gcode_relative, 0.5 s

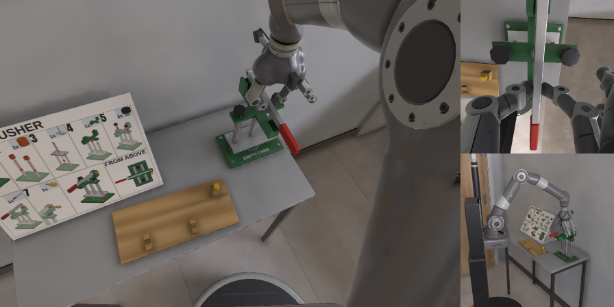R 618 15 264, 2 -5 -100, 37 -93 5, 5, tips 0 -16 175, 30 95 176, 0 12 177, -30 108 170. Base. Camera 169 170 804, 49 -8 -87, -4 -100 7

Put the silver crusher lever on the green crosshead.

G91 G1 X-0.9 Y0.7 Z-9.3 A-1.7 B1.8 C0.2 S0.0
